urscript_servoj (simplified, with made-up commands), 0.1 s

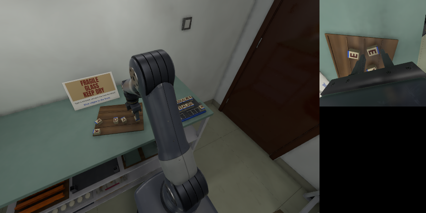R joints -3 40 85 0 55 -90, 531 28 912, 1 0 -100, -100 -6 -1, 46. Torso joints 496. Base. Head -26 47. Camera 13 118 1522, 61 -31 -73, -45 -90 0
servoj([-0.0574, 0.6913, 1.4800, 0.0003, 0.9623, -1.5688])
rq_move(148)
set_torso([0.496])
set_base([0.000, 0.000, 0.0000])
set_head([-0.4616, 0.8154])

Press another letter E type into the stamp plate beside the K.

servoj([-0.0553, 0.6934, 1.4795, 0.0003, 0.9609, -1.5711])
set_base([0.000, 0.000, -0.0002])
set_head([-0.4586, 0.8153])
